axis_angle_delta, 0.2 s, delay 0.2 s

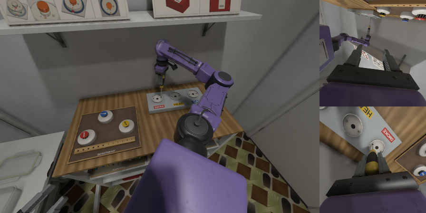R 354 -613 213, 0 0 -100, -1 100 0, 30. L 396 81 194, 0 -100 -6, 100 0 -1, 60. Base. Head -62 49. Camera 86 -69 649, 30 -58 -76, -89 -46 0

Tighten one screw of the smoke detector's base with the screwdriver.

right position: 0.2 -0.3 0.0; rotation: 0.00 0.00 1.00 58.6; gripper: 2.0
left position: 0.0 0.0 0.0
base: 0.0 0.0 0.0
